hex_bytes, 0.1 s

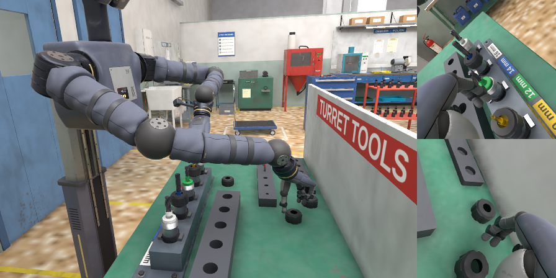R 243 439 735, -1 100 0, 82 1 57, 66, tips 15 6 125, 24 87 126, 6 87 126, -10 40 66, -21 39 60. L -58 325 888, 0 100 -1, 23 1 97, 67, tips 15 -6 124, 23 -87 126, 7 -87 126, -10 -40 66, -21 -40 59. Base. Camera 494, -1 29 96, 100 4 0

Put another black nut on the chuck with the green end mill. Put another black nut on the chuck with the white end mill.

80380B8057FB80B80C5098008008008008008008008008008008008008008008007968877E68037FD7824F0800800800800800800800800800800800800800800800800800800
